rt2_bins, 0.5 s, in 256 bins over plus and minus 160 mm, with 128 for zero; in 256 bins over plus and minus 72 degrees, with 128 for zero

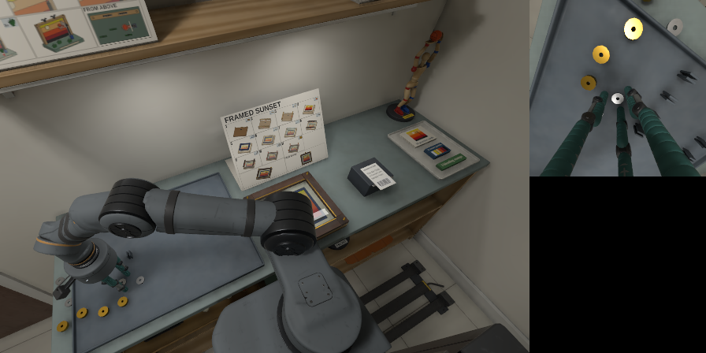R 425 427 19, 0 0 -100, 25 97 0, 38. Base. Head -26 50. Camera 9 135 824, 58 -28 -77, -43 -90 0

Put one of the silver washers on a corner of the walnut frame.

0 128 128 128 128 128 128 229 128 128 128 128 128
